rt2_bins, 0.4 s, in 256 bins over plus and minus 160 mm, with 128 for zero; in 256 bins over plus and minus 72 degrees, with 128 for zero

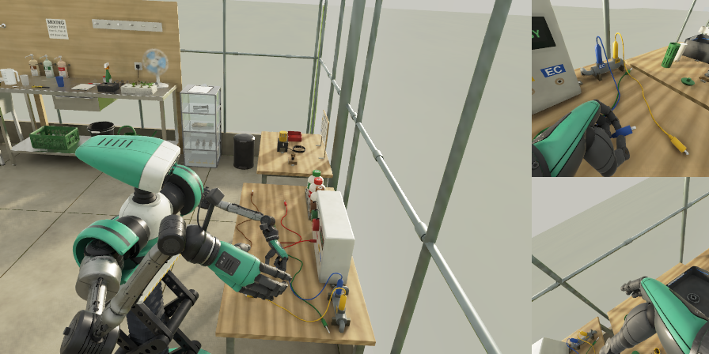R 522 -287 583, 27 78 -57, 89 -43 -17, 96, tips 15 -12 123, 21 106 124, 4 106 125, -13 107 122, -28 104 102. L 409 279 47, -17 -58 -80, -98 14 11, 1, tips 18 -35 105, 18 -58 107, 7 -45 63, -10 -43 56, -22 -42 51. Base. Camera 679 -891 1111, -24 86 -45, 96 29 5

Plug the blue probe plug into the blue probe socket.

0 128 128 128 128 128 128 0 128 128 128 128 128 128 128 128 128 128 128 128 128 128 128 159 147 132 125 143 182 255 129 125 124 129 130 124 128 128 128 128 128 128 128 128 128 128 128 128
